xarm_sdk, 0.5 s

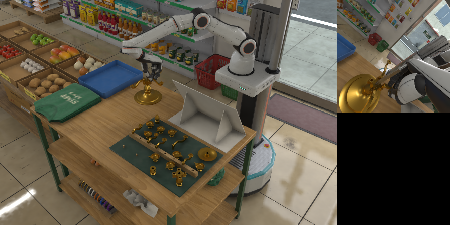R 522 -333 991, -4 13 -99, -100 0 4, 3, tips 21 54 176, 34 77 178, 9 79 178, -15 61 79, -31 60 72. Base. Camera 1680 959 2041, -56 -56 -61, -70 71 -1
arm.set_servo_cartesian([522.4, -332.7, 991.5, 177.8, 7.3, -90.1])
arm.set_gripper_position(17)
arm.move_thumb(21.3, 54.0, 176.4)
arm.move_index(34.0, 77.3, 178.2)
arm.move_middle(8.7, 78.8, 177.5)
arm.move_ring(-14.6, 61.1, 79.1)
arm.move_little(-31.2, 59.7, 71.8)
base.move(0.0, 0.0, 0.0)

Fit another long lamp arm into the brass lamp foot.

arm.set_servo_cartesian([522.5, -334.1, 981.8, 178.0, 8.8, -90.2])
arm.set_gripper_position(0)
arm.move_thumb(24.4, 71.0, 170.4)
arm.move_index(32.0, 67.7, 175.0)
arm.move_middle(8.0, 71.7, 174.0)
arm.move_ring(-15.0, 61.6, 78.7)
arm.move_little(-30.5, 59.6, 71.8)
base.move(0.0, -0.2, 0.0)
